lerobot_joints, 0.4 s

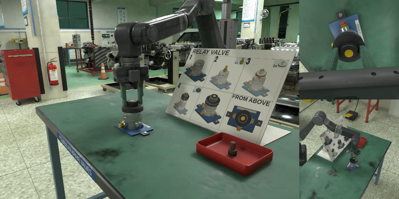R joints 22 50 51 0 78 -61, 630 -304 900, 0 0 -100, -63 78 0, 46. Torso joints 354. Camera 1350 -21 1111, -92 -28 -26, -29 96 -3
{"j1.pos": 22.4, "j2.pos": 50.3, "j3.pos": 51.4, "j4.pos": 0.3, "j5.pos": 78.2, "j6.pos": -61.4, "grip.pos": 42, "t1.pos": 353.5}

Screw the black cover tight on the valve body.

{"j1.pos": 22.4, "j2.pos": 50.3, "j3.pos": 51.3, "j4.pos": 0.2, "j5.pos": 78.3, "j6.pos": -112.9, "grip.pos": 42, "t1.pos": 353.5}
